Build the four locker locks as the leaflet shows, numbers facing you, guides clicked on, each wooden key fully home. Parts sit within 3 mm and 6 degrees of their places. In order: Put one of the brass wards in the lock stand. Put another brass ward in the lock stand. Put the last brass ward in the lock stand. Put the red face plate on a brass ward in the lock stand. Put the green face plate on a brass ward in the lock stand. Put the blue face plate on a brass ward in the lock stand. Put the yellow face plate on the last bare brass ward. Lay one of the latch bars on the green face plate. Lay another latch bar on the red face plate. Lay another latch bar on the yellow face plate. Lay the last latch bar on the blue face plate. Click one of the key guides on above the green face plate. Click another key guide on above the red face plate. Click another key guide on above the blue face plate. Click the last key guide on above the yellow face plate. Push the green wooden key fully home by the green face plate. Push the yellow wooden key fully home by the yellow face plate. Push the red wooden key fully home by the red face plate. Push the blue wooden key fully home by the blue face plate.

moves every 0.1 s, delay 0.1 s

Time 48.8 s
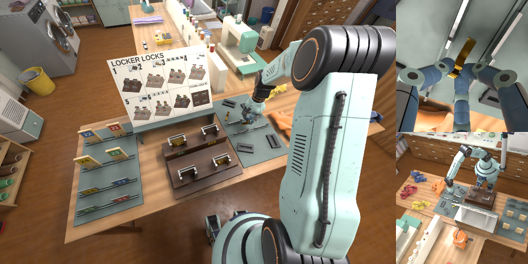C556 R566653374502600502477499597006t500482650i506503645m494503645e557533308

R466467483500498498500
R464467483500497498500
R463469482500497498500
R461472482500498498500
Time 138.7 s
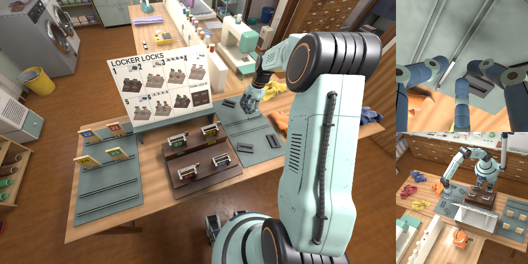C556 R568646387498600499467501594022t500474647i513508646m486508646e559540313

R542522520501501499500
R542522518501501498500
R533519514
R523515510
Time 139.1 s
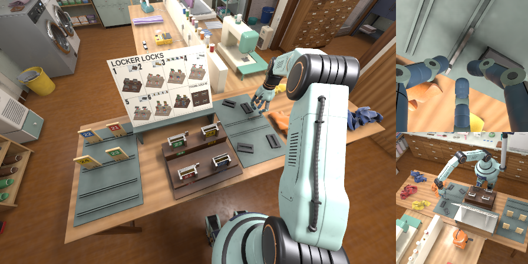C556 R586656396499600499468501595022t500474647i513508646m486508646e568554321

R512508505
hold
hold
hold
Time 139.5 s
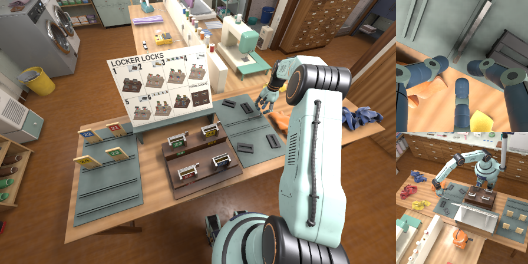C556 R593660399500600499468501595022t500474647i513508646m486508646e572560323

R500508500501501500500
R499515499
R499517498
R500514498
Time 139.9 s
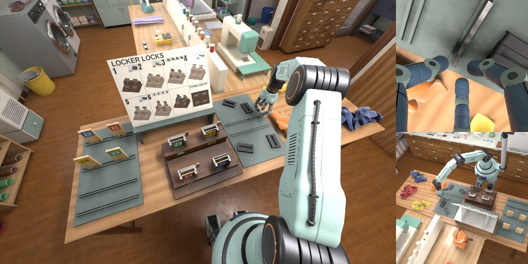C556 R592663398500600500469500595022t500474647i513508646m486508646e572561323

R501509498
hold
hold
hold
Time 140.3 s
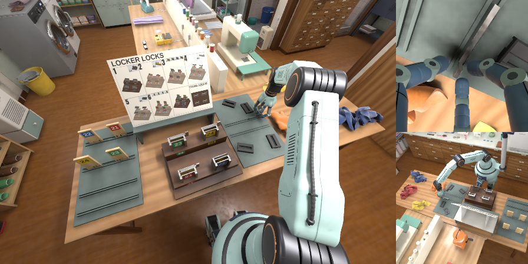C556 R593667398500600500469500595022t500474647i513508646m486508646e572562324

Rt500505501i496497500m504498500
hold
Rt500505501i496497499m504498500
Rt500505501i494497498m505497499
Rt500506500i494497498m505497498
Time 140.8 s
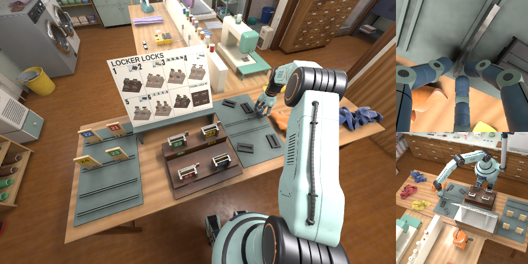C556 R593667398500600500469500595014t500478648i510505646m490506646e572562324

Rt500507499m505497498
Rt500509498
Rt500509498
Rt500509498
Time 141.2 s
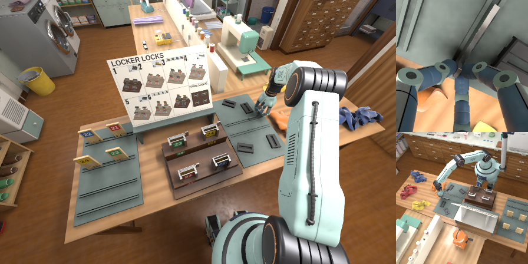C556 R593667398500600500469500595005t500485648i506504645m493504646e572562324

Rt500509497i496496497
Rt500511496i494494496m505495497
Rt500513494i494492495m506493496
R499499500t500514492i495491495m506492495
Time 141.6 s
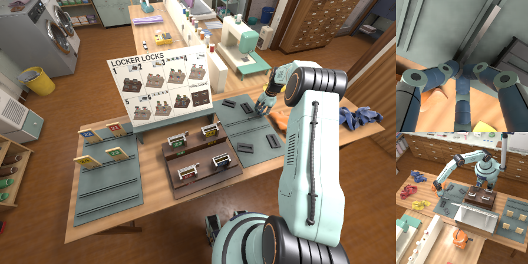C556 R593667398500600500469500595004t500487648i506505646m493505646e572562324

R498492499t500515492
R496484496i496493496m505491495
R488479485
R479477473499499501500
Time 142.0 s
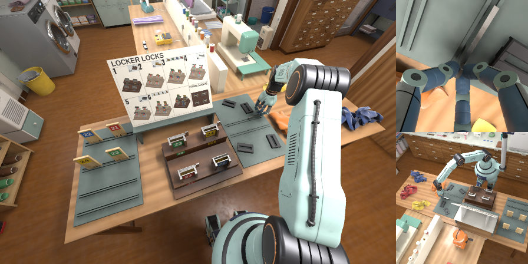C556 R592664397500600500469500595003t500488648i506505646m493505645e571559323

R473477465498499502500
R471479463498499502500
R470480462
R470482461498499502500
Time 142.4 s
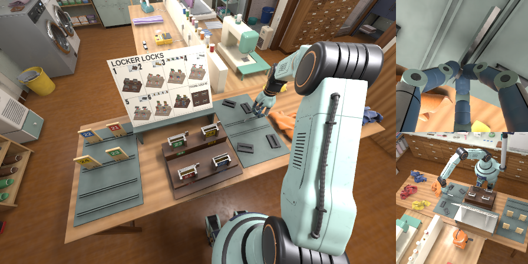C556 R581654383499600500468500595003t500488648i506505645m493505645e565542314

R469482460
R470484461498499502500
R468485461498499502500
R468486460498499502500
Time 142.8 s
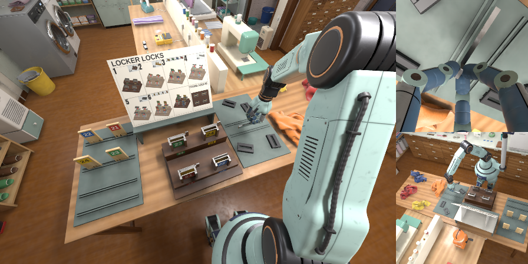C556 R568647366497600498467500594003t500488648i506505645m493505645e558527301

R469487460498499502500
R469488460498499502500
R469490461498499502500
R468492460498499502500
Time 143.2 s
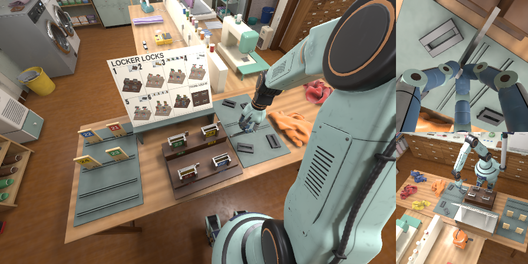C556 R554641348495600497466501594003t500488648i506505645m493505645e552517288

R468496460498499502500
R469500461498499502500
R476505469
R484508480
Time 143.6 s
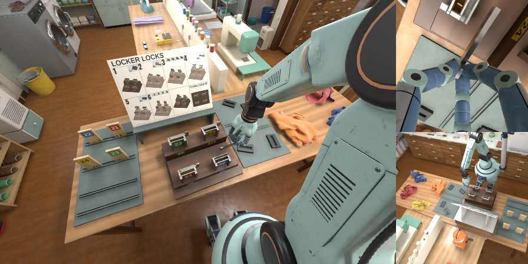C556 R540639330492600495464502593003t500488648i506505645m493505645e548511276

R492506490499500501500
hold
hold
hold
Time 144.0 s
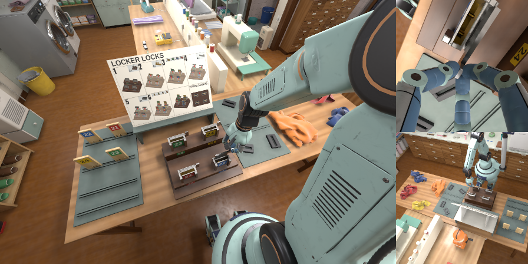C556 R536642325492599494464502593003t500488648i506505645m493505645e547511275

R499503500497500501500
R498507500495500501500
R499509500
R500508500
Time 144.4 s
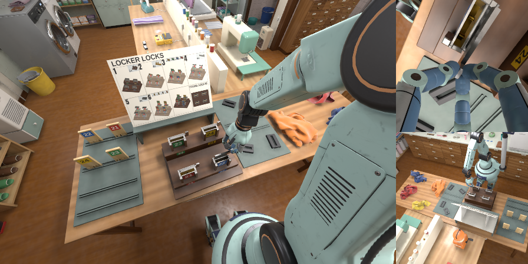C556 R535644324491599490464506593003t500488648i506505645m493505645e547512279

R500509499501500497500
R499509500502500494500
R499506500502500494500
R499504500502500496500
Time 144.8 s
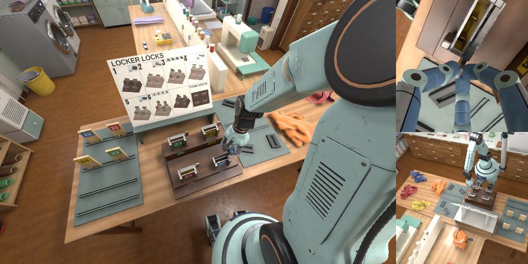C556 R535647324495600491464507593003t500488648i506505645m493505645e546513281

hold
hold
hold
Rt500496499i504502500m496502500
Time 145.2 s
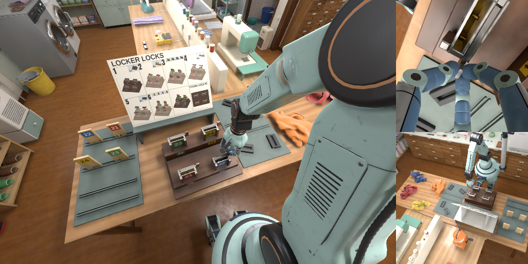C556 R535648324499600493465506593003t500488648i506505645m493505645e545514281

hold
Rt500488504
Rt500488503i503502500m497502500
Rt500488503i501500501m499500501
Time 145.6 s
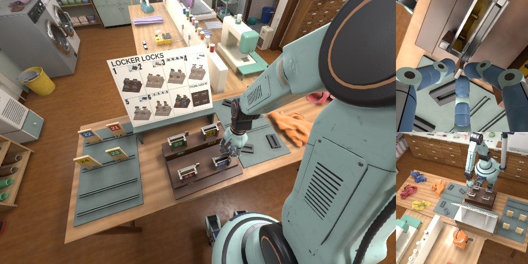C556 R535648324499600493465506593014t500479650i510507645m490507645e545514281

Rt500487502
Rt500487502m501499501
Rt500488501
Rt500489500
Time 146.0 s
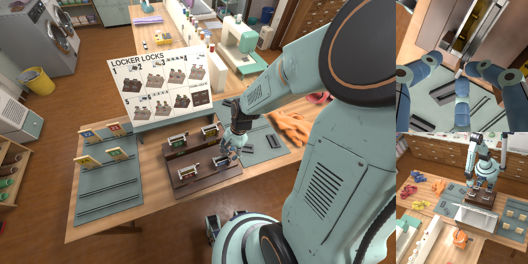C556 R535648324499600493465506593025t500463652i510507646m489507646e545514281

Rt500490499
Rt500490499
Rt500490499
R500499500500501500500t500483496
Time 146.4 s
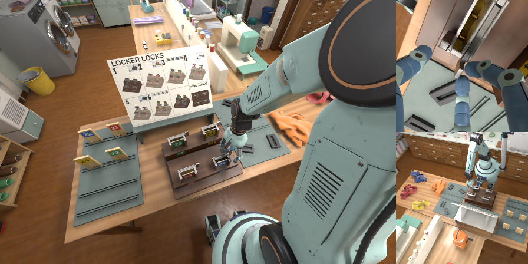C556 R535648324499600493465506593033t500450652i510507646m490506646e545514281

R502493504500502500500t500484496
R506488510500504500500t500486496
R517498522501509499500t500492498
R527513533502515499500
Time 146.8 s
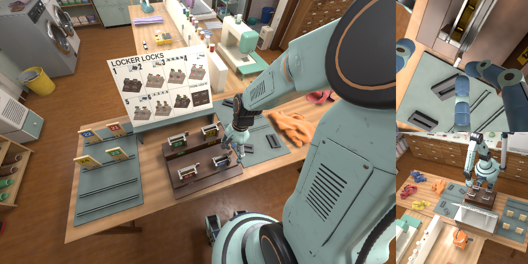C556 R539646330499600494472506596046t500431647i510506646m490506646e546514282

R531521536503518499500
R533523533503518498500
R534524527503518498500
R535525523503518498500
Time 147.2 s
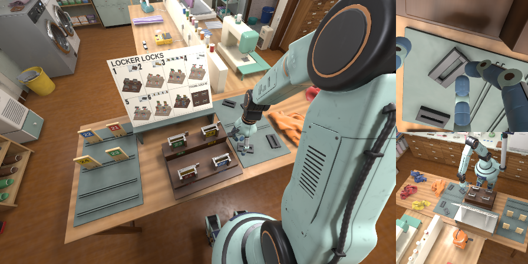C556 R553656344499600497499503600047t500429647i510506646m490506646e551522295

R529522517503515499500
R522517511502511499500
R512509505501506499500
R504503501501502499500
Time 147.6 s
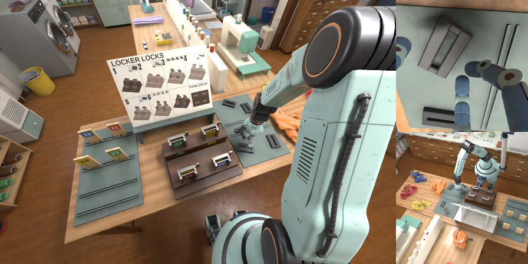C556 R563663349500600499516501599047t500429647i510506646m490506646e556527301

R500500500
hold
R500501500t500498500
R500509500
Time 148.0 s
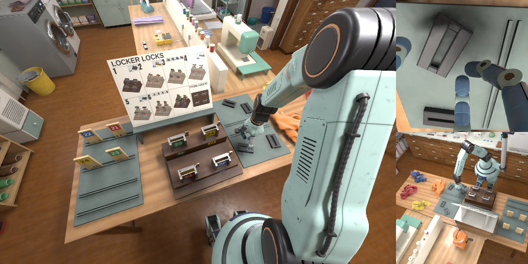C556 R563663349500600500517500599048t500429647i510506646m490506646e556528302

R500517500
R499519498
R499517496
R500510496
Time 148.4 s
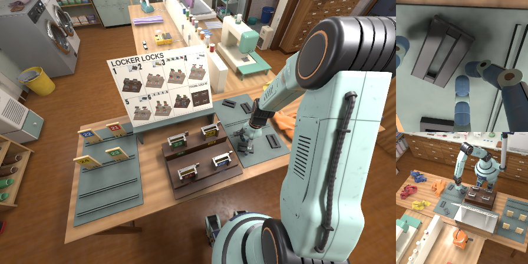C556 R563670349500600500516500599048t500427647i510506646m490506646e556531305

R500503499
R500500500
hold
Rt500509501i495497499m505496498
Rt500515502
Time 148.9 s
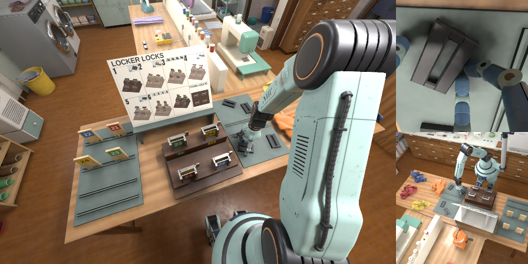C556 R563672348500600500516500599048t500428647i510506646m490506646e557532307

Rt500515502i495497498m505497498
Rt500515501i496498498
Rt500515500m503499499
Rt500515500m504498499
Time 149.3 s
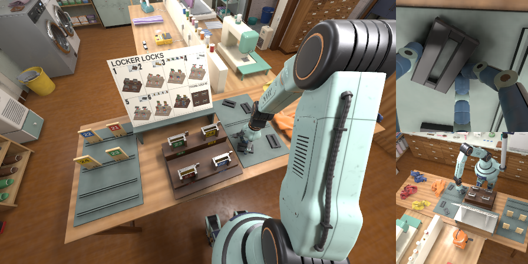C556 R563672348500600500516500599033t500443649i507505645m493504645e557532307

Rt500515499i496496498m505495497
Rt500515499i496493497m505493496
Rt500515499i496491496m505491495
Ri496490495m504492496
hold
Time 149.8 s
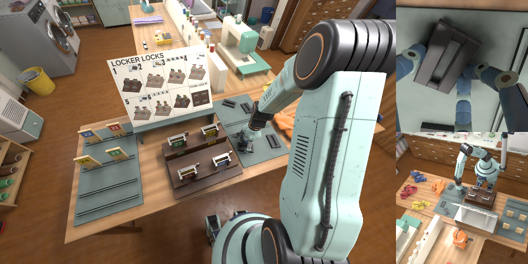C556 R563672348500600500516500599032t500446649i507506646m494506646e556532307

Ri496493497m503493497
hold
R500499500
R499491500500499500500
R497481499
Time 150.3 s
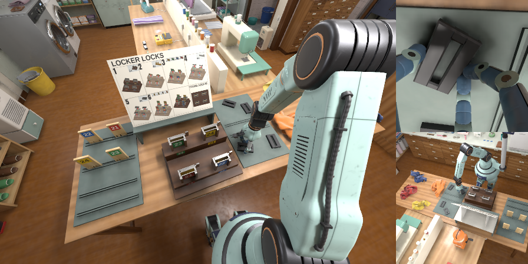C556 R563671348500600500516500599032t500446649i507506646m494506646e557532307

R491470496500497500500
R484462493500496500500
R477459490500495500500
R471460489499494500500
